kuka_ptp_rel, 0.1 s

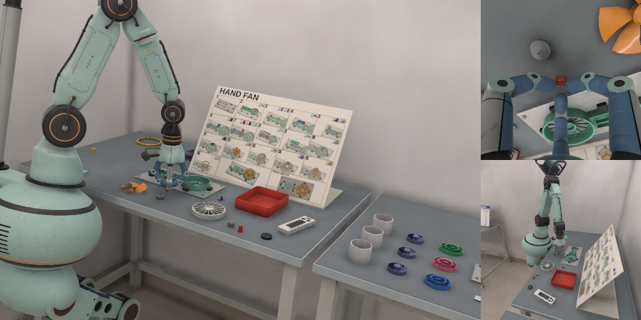R joints 41 9 139 18 24 -92, 210 -202 24, 0 0 -100, 82 57 0, 15, tips 0 -16 132, 14 8 132, -12 7 131. Torso joints 168. Base. Camera -1092 -1137 646, 84 44 -30, 49 -87 9

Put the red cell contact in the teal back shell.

PTP_REL {A1 0.06, A2 -0.41, A3 -0.08, A4 -0.30, A5 0.48, A6 0.27}
GRIP(12.8)
